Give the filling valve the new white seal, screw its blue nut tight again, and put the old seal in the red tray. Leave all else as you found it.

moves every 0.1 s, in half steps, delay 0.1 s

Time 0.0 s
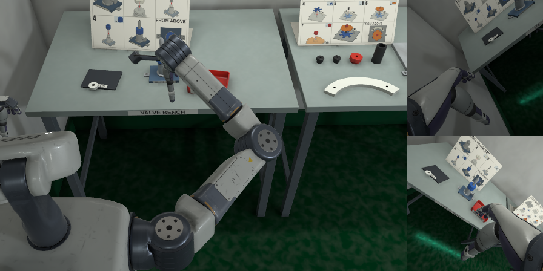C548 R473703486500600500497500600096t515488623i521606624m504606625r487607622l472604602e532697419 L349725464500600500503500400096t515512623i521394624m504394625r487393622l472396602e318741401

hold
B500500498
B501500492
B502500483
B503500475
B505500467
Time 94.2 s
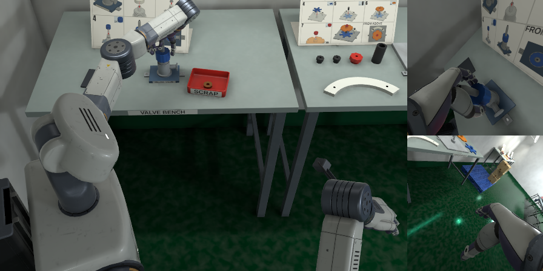C548 R584703364500600500593500537096t515488623i521606624m504606625r487607622l472604602e541697285 L457733571500600500598500482059t515490624i524416625m507416625r490460566l479461560e432689500

L500498500500504500500t500496500i500505500m500505500
L500498500500506500500t500501500i500505500m500505500
L500500500500508500500t500493500i500503500m499503500
L500500500500532500500t501479497i499509499m499508498r500500497l500500498
L500500500500566500500t502465492i499515498m499513496
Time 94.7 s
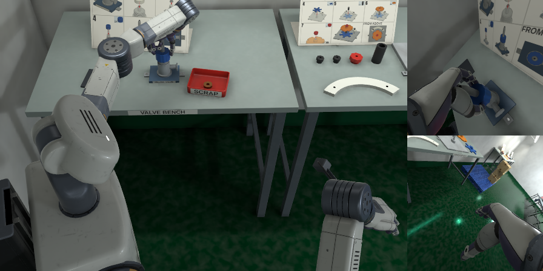C548 R584703364500600500593500537096t515488623i521606624m504606625r487607622l472604602e541697286 L457733571500600500597500478050t515487624i524422625m506422625r490460566l479461560e430688500

L498500501500590500500i499516497m500514496r500500497l501500497
L498500501499604498500t502469492i499518497m500516496r500500497
L498502501499610498500t502473493i499516497m500514496r500500497l501500498
L500500500500614497500t502477495i499513498m500511497r500500497l500500498
L500500500502614499500t501481497i499510499m500509498r500500497l500500498
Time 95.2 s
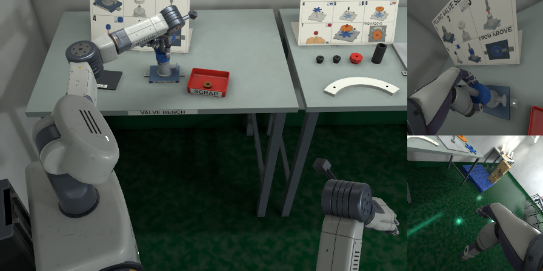C548 R584703364500600500593500537096t515488623i521606624m504606625r487607622l472604602e541697286 L457733571500600499543500410046t515484624i524422625m506423625r490460561l479460556e398693498

L500500500502614499500t501485498i499509499m501507499l500500498
L502500499499610498500t500488498i499508499m501506499r500499497l500499498
L502502499499604498500t500489499i499507499l500499498
L502502499499596498500t500490499m500506499l500499498
L502500499499592498500t501488499i499508499m500507499r499499499
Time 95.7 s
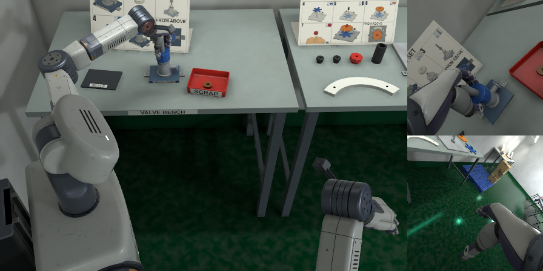C548 R584703364500600500593500537096t515488623i521606624m504606625r487607622l472604602e541697286 L457733571499600500450500414048t514485624i524422625m506422625r491459557l479459552e385696494

L502502499499594498500t502486498i499509499m500508498l500499499
L500502500499592498500t502485498i499510499m500509498r499499499
L500502500499590498500r500498499
L500502500500588500500t502484497e587476526
L500500497500570500500
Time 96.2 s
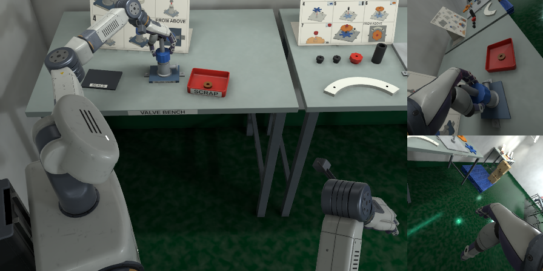C548 R584703364500600500593500537096t515488623i521606624m504606625r487607622l472604602e541697286 L457733571500600500402500478047t514485625i523422626m506422625r490458556l478458551e397693498

L500500497500538500500
hold
hold
L499498498500500500500
hold
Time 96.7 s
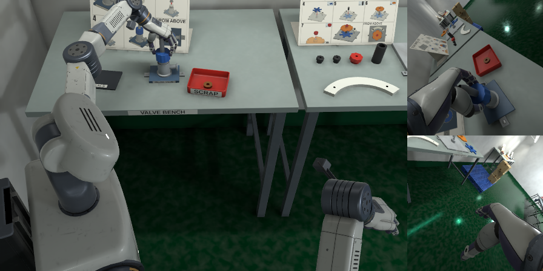C548 R584703364500600500593500537096t515488623i521606624m504606625r487607622l472604602e541697285 L457733571501600500400501503047t514485624i523423626m506423625r490457556l478458551e404691500

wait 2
L500500497500498500500t502485498i499508499m500507499
L500500497500494500500t501493499i500504499m500503499
L499500498498490501500t500501500i500499500m500499500
L500500500498482501500t501502500i500497500m500497500
L500500500501452502500t501504500i500495500m500496500
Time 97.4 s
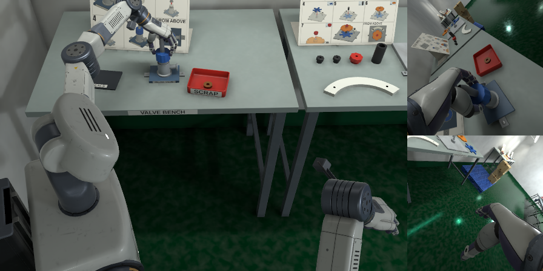C548 R584703364500600500593500537096t515488623i521606624m504606625r487607622l472604602e541697285 L457733571500600499400500498050t513486624i523421625m506421625r490457556l478458551e402692499

L500500500501422502500t502507500i500493500m500492500r500502502l500501502
L499498498502406499500m500494500r500502506l500501503
L500498500502406499500t501503500r500500505l501503504
L502498499502408499500r500501503l501501505
L503500500500408500500t500499500r500500502l500500503
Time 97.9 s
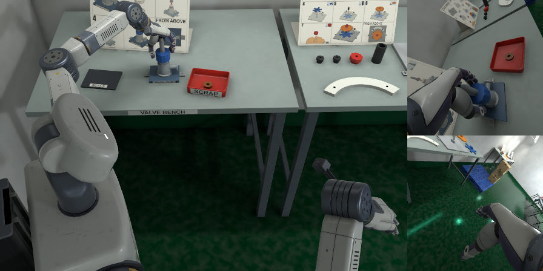C548 R584703364500600500593500537096t515488623i521606624m504606625r487607622l472604602e541697285 L457734570499600500425499433064t515493624i523414626m506414625r490459561l479461555e385695494

L501500502500406500500r500500502l500500503
L501500502500400500500r500500502
L500500500500392500500r500500502
L501500502500386500500r500500502l500500501
L503500500500386500500r500500502
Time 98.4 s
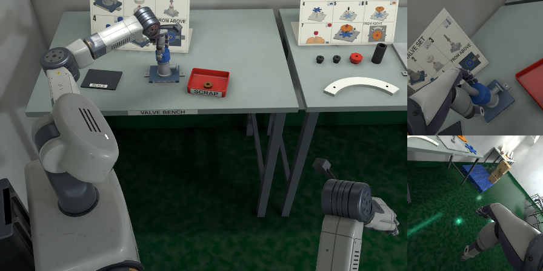C548 R584703364500600500593500537096t515488623i521606624m504606625r487607622l472604602e541697285 L457733570501600500506500400063t515492624i523414626m506414625r490459564l479461559e393694497

Re502500499 L503502500498384501500e608486524
L500502500497384502500r500501501
L500498500500390503500
L500502497498402504500
L500500497498414501500
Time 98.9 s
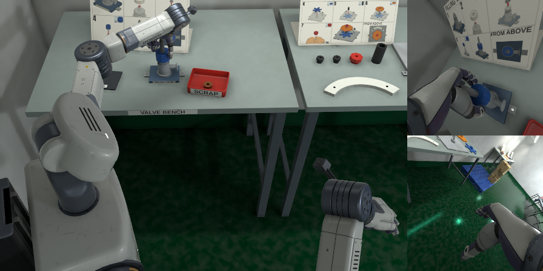C548 R584703364500600500593500537096t515488623i521606624m504606625r487607622l472604602e541697285 L457733571501600501583499444063t515492624i523414626m506414625r490460566l478461559e415691501

L500502497498446501500
L500500497498478501500
L499500498
hold
Lt500494500i500504500m500505500
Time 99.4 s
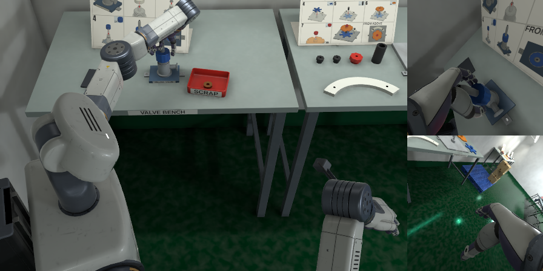C548 R584703364500600500593500537096t515488623i521606624m504606625r487607622l472604602e541697285 L457733571500600500598500483063t515492624i523414626m506414625r490460566l478461559e432691500

L500500500500502500500i500510500m500510500
L500500500500504500500i500506500m500505500
L500500500500504500500t500496500i500505500m501505500
L502500499500506500500t500496500i500499500m501500500
L500500500500506500500i500503500m500502500
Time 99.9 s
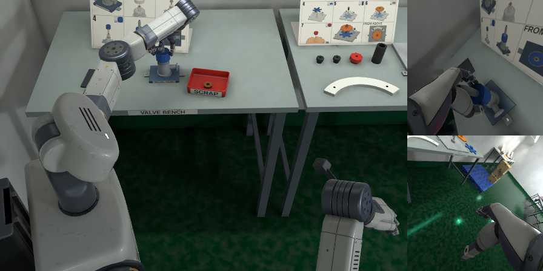C548 R584703364500600500593500537096t515488623i521606624m504606625r487607622l472604602e541697285 L457733571500600500598500480051t515487624i523421626m506421626r490460566l478461559e430691500

L500500500500512500500t501483498i499510499m500509498r500499498l501500499
L501500502500540500500t502471494i499517497m499516496r500500497l501500497e443494502
L501500502500574500500t502467492i499518497m500517495
L500500500499596498500t503470492i499518496m500517495r500500497
L500500500499608498500t503473494i499516497m500515496r500500497l501500498
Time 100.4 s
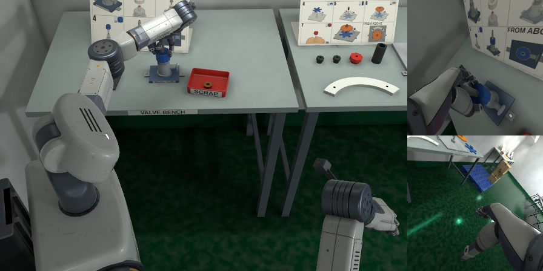C548 R584703364500600500593500537096t515488623i521606624m504606625r487607622l472604602e541697286 L457734571500600500588500453047t514484624i524422626m506423625r490460563l479461557e419691501

L500500500500614500500t503477496i499513498m500512497l501499498
L502500499502614499500t502481496i499511498m500510497r500500497l500499498
L502500499499614498500t502484498i499509499m500508498l500500498
L502500499499612498500t502488498i499508499m500507498r500499497l500500498
L502500499500608497500t501489498i499508499l500499498
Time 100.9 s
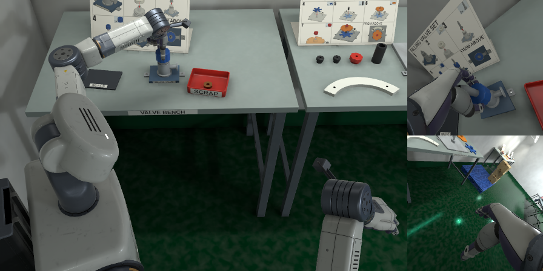C548 R584703364500600500593500537096t515488623i521606624m504606625r487607622l472604602e541697286 L457734571499600499497499400047t515484624i524422625m506422625r491460559l479460554e388694496

L502500499500602497500
L500500497499594498500t502486498i499510499m500509498r499499499l500499499
L500500497500592500500t502482497i499512498m500510497r499499499l500499499
L500500497500592500500t502480497m500511497
L500500497499590498500r500499499
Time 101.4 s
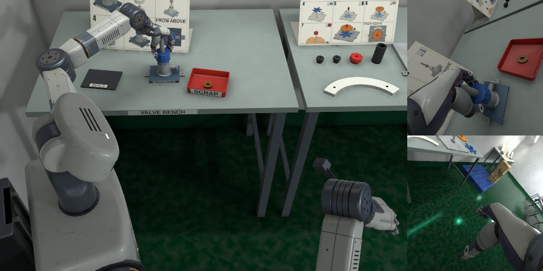C548 R584703364500600500593500537096t515488623i521606624m504606625r487607622l472604602e541697285 L457734571499600501421500439047t515485624i524422625m506423625r490458557l478458551e387694495

L500500497497590500500
L500500497497586500500
Re502500499 L500500497499562498500t502482497m500510498r500499499e579486519
hold
hold
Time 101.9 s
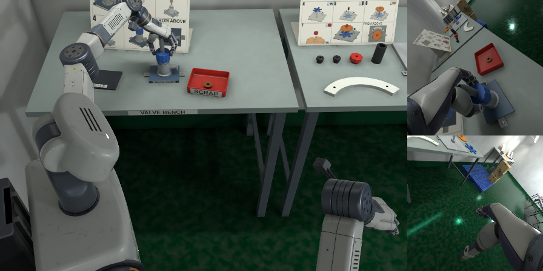C548 R584703364500600500593500537096t515488623i521606624m504606625r487607622l472604602e541697286 L457734571501600500400501500047t515485624i524422625m506423625r490458556l478458551e403692500

hold
L500498500500500500500t503483498i499510499m500509498
hold
hold
L499500498
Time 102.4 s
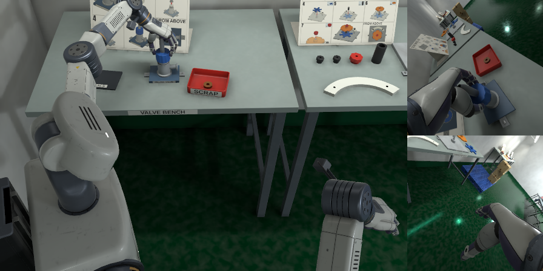C548 R584703364500600500593500537096t515488623i521606624m504606625r487607622l472604602e541697285 L457734571501600500400501503047t515485624i524422626m506423625r490457556l478458551e404692500

hold
Lt501491499i500505499m500505499
L499500498500498500500t501500500i501500500m500501500
L499500498500494500500t500502500i500498500m500498500
L499500498500488500500t500504500i500496500m500496500
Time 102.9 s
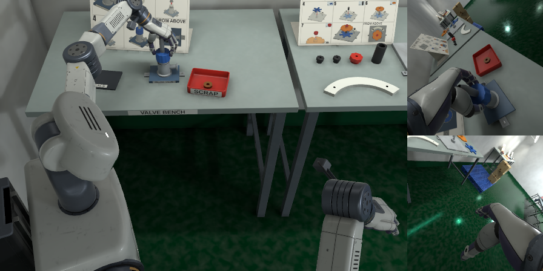C548 R584703364500600500593500537096t515488623i521606624m504606625r487607622l472604602e541697286 L457734571501600500400501502050t514487624i524422626m506422626r490457556l478458551e404692500

L499500498498468501500t501507500i499492500m500492500r500501502l500501501
L499500498498436501500t501506500m500492500r500503503l500500503
L497500500500414500500t501503500i500496500m500495500r500502506l500501503
L499498498502410499500m500499500r500501504l501502506
L502498499502410499500t500499500i500501500
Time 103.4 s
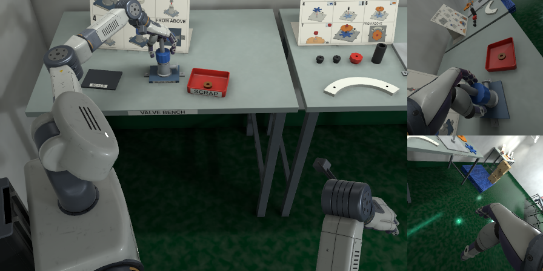C548 R584703364500600500593500537096t515488623i521606624m504606625r487607622l472604602e541697286 L457734571500600499415499447064t515493624i524414626m506414626r490460561l478460555e387693495

L503500500500410500500r500500502l500500503
L503500500500408500500r500500502l500500502
L501500502500406500500r500500502
L501500502500398500500r500500502
L500502500500390500500r500500502
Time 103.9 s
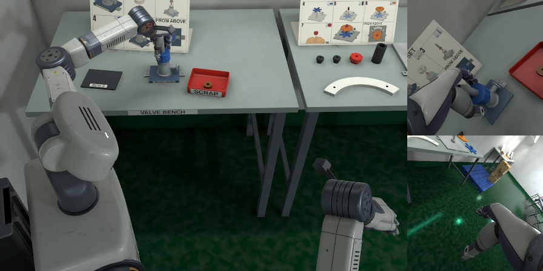C548 R584703364500600500593500537096t515488623i521606624m504606625r487607622l472604602e541697286 L457734570500600499483499401063t515492624i524415626m506414626r490460564l478461559e387692495

L501500502501384502500r500500502l500500501
Re502500499 L501500502500382503500e601498527
L502502499498384501500
L500500500498384501500
L500502497497396502500
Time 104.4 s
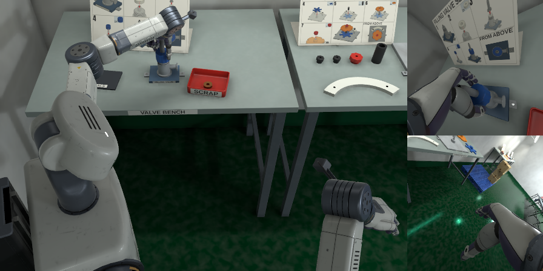C548 R584703364500600500593500537096t515488623i521606624m504606625r487607622l472604602e541697286 L457734571501600501576500435063t515492624i524415626m506414626r490460566l478461560e411693501

Re501500502 L500500497497406502500e622492500
L500500497498424501500
L500498497498458501500
hold
hold
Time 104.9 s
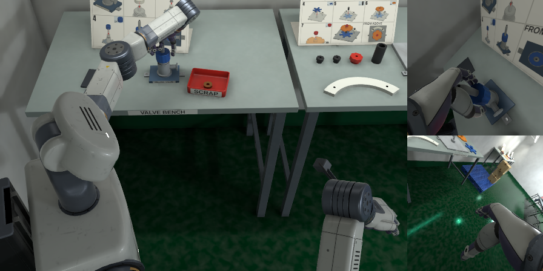C548 R584703364500600500593500537096t515488623i521606624m504606625r487607622l472604602e541697286 L457734571500600500599500483063t515492624i524415626m506414626r490460566l478461560e431691500

hold
L501502502500502500500t500491500i500509500m500510500
L503500500500504500500t500495500i500502500m500503500
L500500500500506500500t501484498i500507499m500508498r500500498l501500498
L499500498500506500500t500496500i500501500m500505500r500500501l501500500
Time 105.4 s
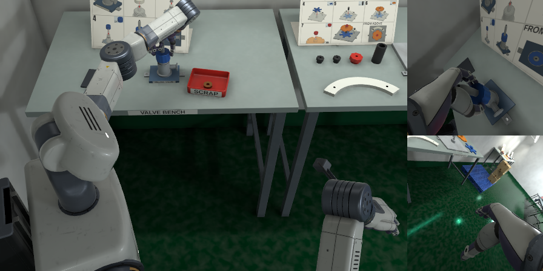C548 R584703364500600500593500537096t515488623i521606624m504606625r487607622l472604602e541697286 L457734571500600500598500480051t515485624i524419625m506420625r490460565l478461560e431691500

L499500498500506500500t500498500m500502500r500500501
L498500501500514500500t500485498i499508500m500508499r500500499l500500499
L498500501500544500500t501471493i499514498m500513496r500500497l500500497
L500500500500576500500t501466491i499516497m500515495
L497500500500596500500i499517496m500517495r500500497l501500497
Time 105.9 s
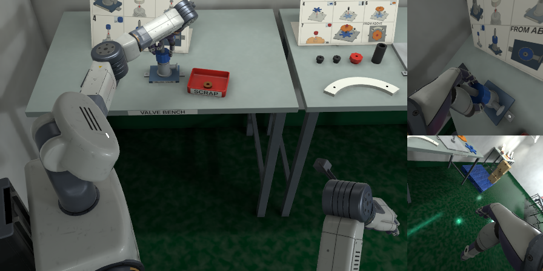C548 R584703364500600500593500537096t515488623i521606624m504606625r487607622l472604602e541697286 L457734571500600500591500459047t516484624i524422626m506422625r490460564l479461557e425692501

L497500500499608498500t501471493i499515497m500515496r500500497
L498500501499614498500t501475494i499512498m500513497l501499498
L500500500500616497500t500479496i499510499m500510498r500500497l500500498
L500500500502616499500t500482497i499508499m500509498l500500498
L500500500502614499500t500485498i499507500m500508499r500499497l500500498
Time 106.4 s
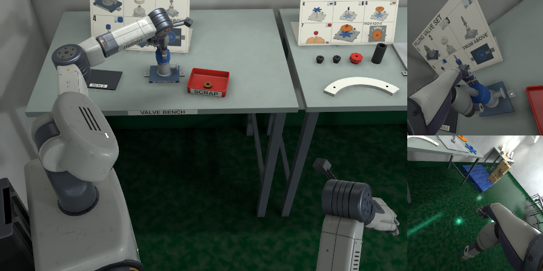C548 R584703364500600500593500537096t515488623i521606624m504606625r487607622l472604602e541697286 L457734571499600499506500400047t516484624i524422625m506422625r491460559l479460554e391693497

L500500500500608497500t499488498i499506499m500507499l500499498
L500500500500598497500m500506499
L500500500500592497500m500507498r499499499l500499499
L500500500499588498500t500485498i499508499m500509498r499499499l500499499
L500500500499590498500t501482497i499510499m500510498
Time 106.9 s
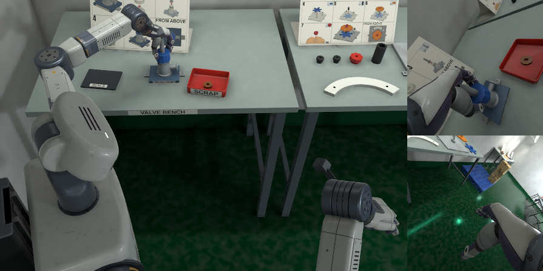C548 R584703364500600500593500537096t515488623i521606624m504606625r487607622l472604602e541697286 L457734570500600500432500426048t515484624i524421625m506421625r490459557l479459552e384692494

L500500500499590498500t501480497i499511499m500511498r500499499
L501500502500588497500
Re502500499 L501500502500586500500t501481497r500499499e592494526
L502500499500564500500t501482497i499510499
L502500499500532500500t500483497i499509499m501510498
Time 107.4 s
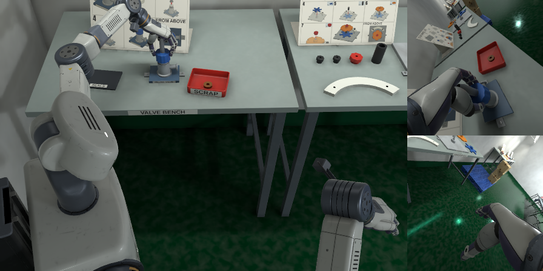C548 R584703364500600500593500537096t515488623i521606624m504606625r487607622l472604602e541697286 L457734571500600500400500499047t515484625i524422626m506422625r490457556l478458551e402692500

Lt500483497i499507499m501508498
Lt500484497
Lt501486498i499506499m500507498
Lt501493499i500503499m500504499
L500500500500498500500t501500500i500499500m500500501
L500500500500494500500t500502500i500498500m500498500
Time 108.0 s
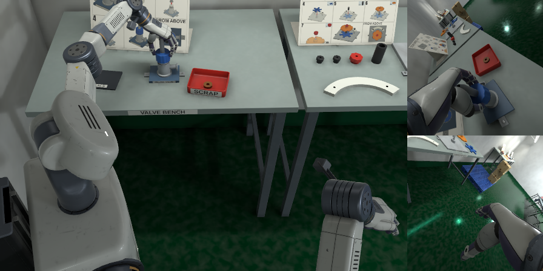C548 R584703364500600500593500537096t515488623i521606624m504606625r487607622l472604602e541697286 L457734571500600500400500502048t515485624i524422625m506422625r490457556l478458551e404692500

L500500500502488499500t500504500i500496500m500496500
L500500500500464500500t500507500i500493500m500492499r500501502l500501501
L500500500500434500500m500494500r500501504l500501503
L497500500500412500500t500503500i500497500m500497500r500503505l500501503e415506473
L499498498502408499500r500501506l501502506
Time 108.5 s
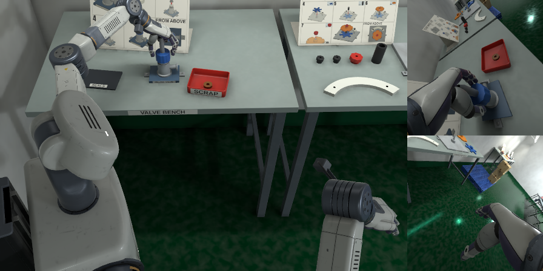C548 R584703364500600500593500537096t515488623i521606624m504606625r487607622l472604602e541697286 L457735571499600499408499460063t515493624i524414625m506414625r490459559l478459554e390692496

L502498499502410499500l500501503
Re498498501 L503498500502410499500r500500504l500500503e477504490
L503500500499408498500l500500502
L501500502499406498500r500500502
L500500500500396500500
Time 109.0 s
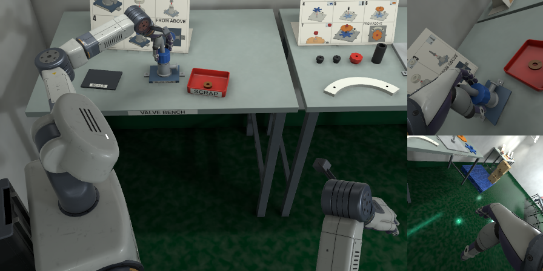C548 R584703364500600500593500537096t515488623i521606624m504606625r487607622l472604602e541697286 L457734570500600499459500409063t515492624i524415625m506414625r490460565l478461558e384693494

L500502500500388503500r500500501l501500501
L503500500500384503500e585498527
Re499496496 L501502502498384501500e600492526
L500502500498382501500
Re502500499 L500502500500386503500e622496516
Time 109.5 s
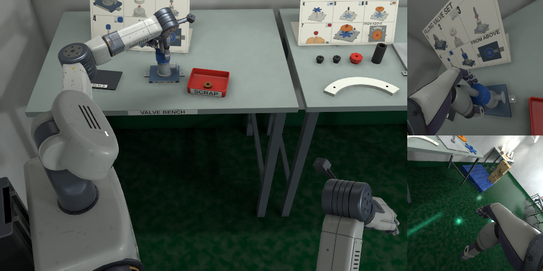C548 R584703364500600500593500537096t515488623i521606624m504606625r487607622l472604602e541697285 L457734571501600500554499416063t515492624i524415625m506414625r490460566l479461559e400693499

L502502499498396501500
L502496499498406501500
L500500497497428502500
L499502496497462502500
hold
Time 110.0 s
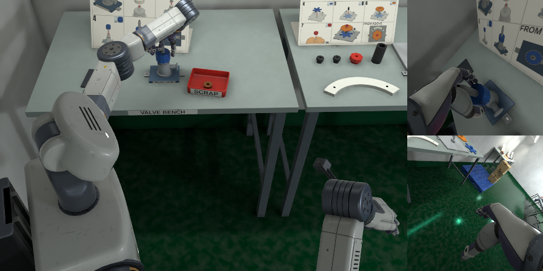C548 R584703364500600500593500537096t515488623i521606624m504606625r487607622l472604602e541696285 L457734571500600500598500481063t515492624i524415625m506414625r490460566l479461559e429692501

L499500498
hold
L503500500500502500500t500490500i500505500m500510500
L503500500500504500500
L500500500500504500500t500496500i500505500m500505500
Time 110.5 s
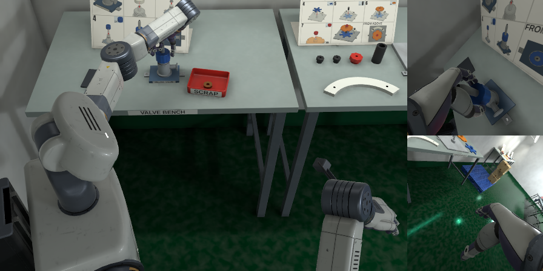C548 R584703364500600500593500537096t515488623i521606624m504606625r487607622l472604602e541697285 L457734571500600500598500482051t515486625i524418625m506421626r490460566l479461559e432692500

L497500500500504500500t500502500i500505500
L497500500500506500500i500505500
L500500500500508500500t501488498i499505499m500507498r500500499l500500499
L501500502500524500500t502474495i499510498m500513496r500500497l500500498
L501500502500558500500t503464491i499516497m500517495l500500497
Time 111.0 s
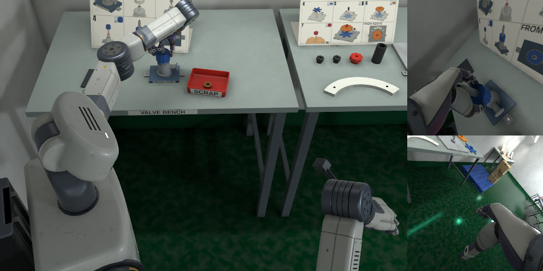C548 R584703364500600500593500537096t515488623i521606624m504606625r487607622l472604602e541697285 L457734571500600500597500476048t515486624i523422625m506423625r490460566l479461559e430692500

L500500500502586499500t503469492r500500497
L498500501500604497500t503470493r500500497l501499498
L500500500499612498500t503474495i498514498m500514497r500500497l501499498
L500500500500614500500t502477496i499510499m500512498r500500497l501499498
L502500499500614500500t502482497i499508499m500509498r500500497l500500498
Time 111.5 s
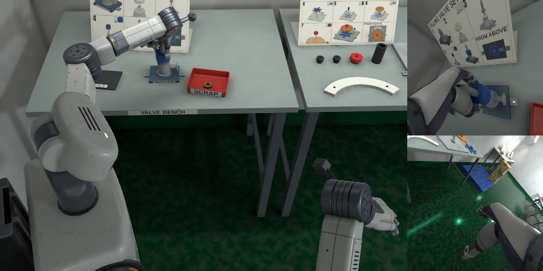C548 R584703364500600500593500537096t515488623i521606624m504606625r487607622l472604602e541697285 L457734571499600500538500407047t515484624i524423625m506423625r490460560l479460555e399693499

L502500499499614498500t501486498i499506499m500508498l500500498
L502500499500612497500t500490499i499505500m500506499r500499497l500500498
L502500499500604497500t500491499l500499498
Re498500501 L502500499500596497500t500489498i500508499m500508498e477506490
L502500499499590498500t500486498i500509499m500510498r499499499
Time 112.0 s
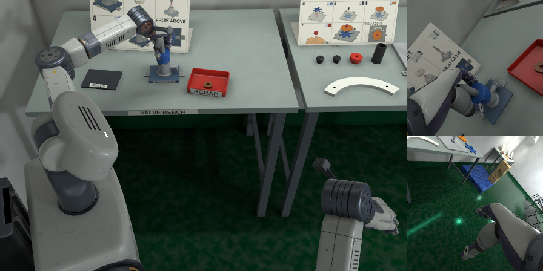C548 R584703364500600500593500537096t515488623i521606624m504606625r487607622l472604602e541697285 L457734571499600500446500416048t515484624i523421626m506422626r491459557l479459552e384693494

L502500499499590498500l500499499
L502500499499588498500t501484498i499509499r499499499
L502500499499588498500r500498499
L502500499499588498500t502485498e578494525
L500500497500582500500
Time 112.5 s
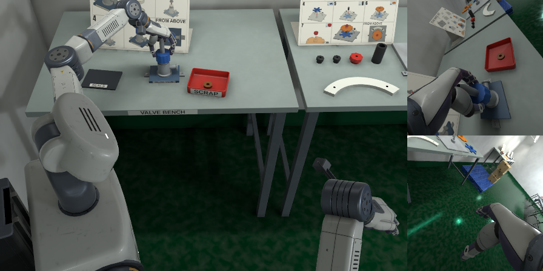C548 R584703364500600500593500537096t515488623i521606624m504606625r487607622l472604602e541696285 L457734571500600500402500480047t514485624i524422625m506423626r490457556l478458551e395693498

L500500497500552500500
Lt501486498i500508499m500508498
Li500507499
hold
L499498498500500500500t502486498
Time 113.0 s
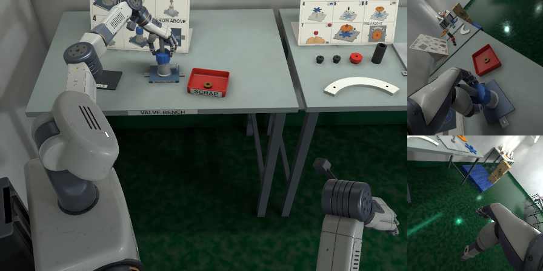C548 R584703364500600500593500537096t515488623i521606624m504606625r487607622l472604602e541696285 L457734571501600500400501503047t514485624i524422625m506423626r490457556l478458551e405692500

hold
hold
hold
L500500497501498502500t502488498i499506499m500507498
L500500497501494502500t501495500i500502500m500503500
L499500498500490500500t500501500i500499500m500499500
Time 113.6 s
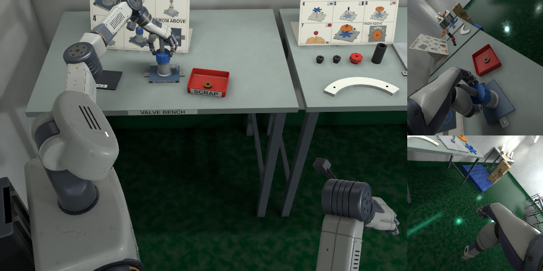C548 R584703364500600500593500537096t515488623i521606624m504606625r487607622l472604602e541696285 L457735571500600500400500502048t513486624i524423625m506423625r490457556l478458551e404692500

L499500498500482500500t501502500i500497500m500497500
L499500498500452503500t501504500i500495500m500495500
L497500500500422503500t502506500i500493500m500491500r500502504l500502503
L497498500502408499500m500494500r500501504
L500498500502408499500t501502500r500502507l501502506
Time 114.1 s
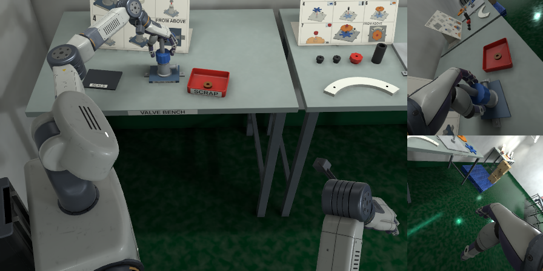C548 R584703364500600500593500537096t515488623i521606624m504606625r487607622l472604602e541696285 L457735571499600499411499454062t514492624i524415626m506414626r490458559l478460553e389692496

L503498500502410499500l500500504
L503500500502412499500r500500504l500500502
L503500500502410499500r500500502l500500502
L500500500499404498500r500500502
L500500500500394500500
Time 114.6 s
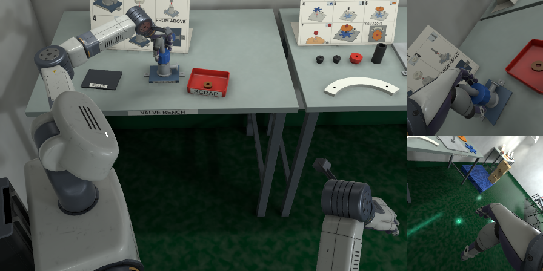C548 R584703364500600500593500537096t515488623i521606624m504606625r487607622l472604602e541696285 L457734570500600500464500407063t515492624i524415625m506414626r490459564l478460557e384691494

L501500502500388500500r500501501l500500501
L503502500500384500500r500501501
Re502500499 L501502502498382501500e608510527
L501502502497382502500l501500501
L502498499500388503500
